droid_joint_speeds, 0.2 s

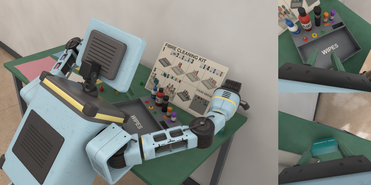R joints 140 40 -93 54 -85 100 -106, 660 -392 46, 0 0 -100, -86 -52 0, 76. L joints 146 31 -76 128 96 -71 42, 396 -10 130, 27 -50 -82, -88 -48 0, 43. Torso joints 250. Base. Camera -420 -804 920, 61 56 -56, 70 -71 6

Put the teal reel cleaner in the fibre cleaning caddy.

[0.00, 0.00, 0.00, 0.00, 0.00, 0.00, 0.00, 0.40, 0.00, 0.00, 0.00, 0.00, 0.00, 0.00, 0.00, 0.61, 0.000, 0.000, 0.000, 0.00]
